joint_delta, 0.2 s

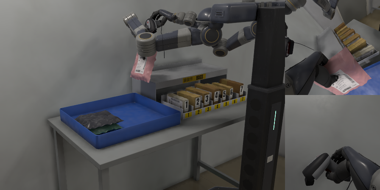R joints -7 65 -50 89 -11 -63 56, 606 138 1293, 74 32 -59, 59 12 80, 37, tips 15 17 124, 21 69 125, 4 70 125, -12 69 122, -28 67 109. L joints 58 84 -71 77 110 -94 -64, 486 278 1115, 0 6 -100, -7 100 6, 3, tips 16 -25 123, 20 -43 123, 5 -43 123, -12 -47 122, -28 -88 110. Torso joints 658. Base. Camera -968 1355 1461, 77 -56 -30, -58 -81 -1

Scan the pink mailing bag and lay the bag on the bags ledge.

R561511522556569486448485t501529493i499486496m500492497r500494498l500500500 L471535519506514515526497t501484496i500509495m500502498r500500499l500499500 B500500500
